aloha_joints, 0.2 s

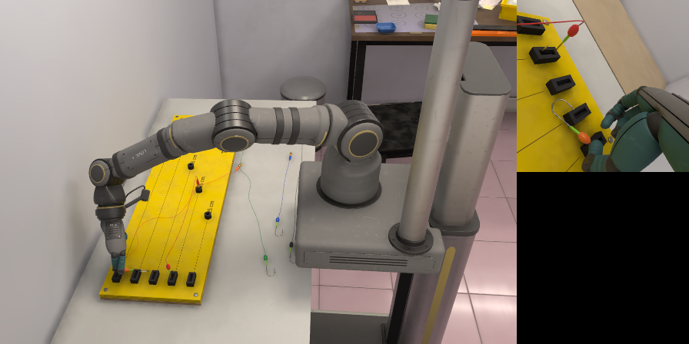R joints -19 72 -23 52 -116 -73 55, 569 183 49, 9 3 -100, -27 96 0, 9, tips 14 24 91, 15 55 92, 5 36 62. Torso joints 589. Base. Camera 147 923 935, 10 -77 -63, -99 -10 -4
[-0.336, 1.248, -0.400, 0.907, -2.028, -1.269, 0.957, 0.12, 0.014, 0.024, 0.091, 0.015, 0.055, 0.092, 0.005, 0.036, 0.062, 0.589, 0.000, 0.000, 0.000]

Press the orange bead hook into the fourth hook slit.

[-0.334, 1.269, -0.385, 0.927, -2.010, -1.230, 0.904, 0.12, 0.014, 0.024, 0.090, 0.015, 0.055, 0.092, 0.005, 0.037, 0.062, 0.589, 0.000, 0.000, 0.000]
